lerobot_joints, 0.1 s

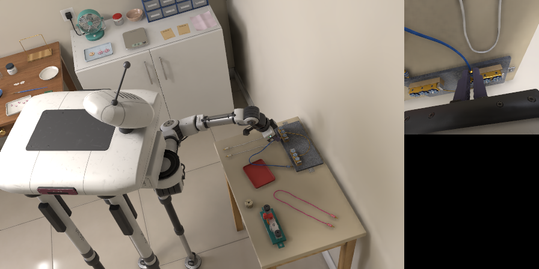R joints -106 72 83 111 -63 -77 -24, 629 404 44, 44 19 -88, -38 93 1, 8. Torso joints 598. Base. Camera 700 -922 1623, -20 64 -75, 98 12 -16
{"j1.pos": -106.4, "j2.pos": 71.5, "j3.pos": 82.7, "j4.pos": 110.9, "j5.pos": -63.2, "j6.pos": -77.0, "j7.pos": -23.6, "grip.pos": 7, "t1.pos": 597.6, "forward.pos": 0.0, "left.pos": 0.0, "turn_left.pos": 0.0}

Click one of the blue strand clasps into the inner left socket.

{"j1.pos": -105.8, "j2.pos": 71.6, "j3.pos": 82.7, "j4.pos": 110.4, "j5.pos": -63.0, "j6.pos": -76.9, "j7.pos": -23.6, "grip.pos": 0, "t1.pos": 597.6, "forward.pos": 0.0, "left.pos": 0.0, "turn_left.pos": 0.0}
